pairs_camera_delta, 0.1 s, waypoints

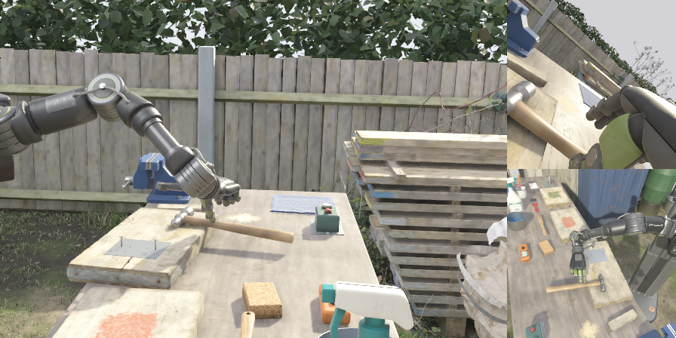R -88 98 1574, 7 79 61, 36 -59 72, 48, tips 16 18 113, 26 82 114, 7 82 114, -12 46 64, -26 43 57. Camera 537, 3 -98 -22

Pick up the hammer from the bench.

position x=+0 y=+5 z=+1 rotation rx=+0.2 ry=+0.1 rz=+0.1 grip=+1 thumb thumb_x=+0 thumb_y=-1 thumb_z=+1 index index_x=+0 index_y=+0 index_z=+0 middle middle_x=+0 middle_y=-1 middle_z=+0 ring ring_x=+0 ring_y=+0 ring_z=-1 little little_x=+0 little_y=+0 little_z=+0
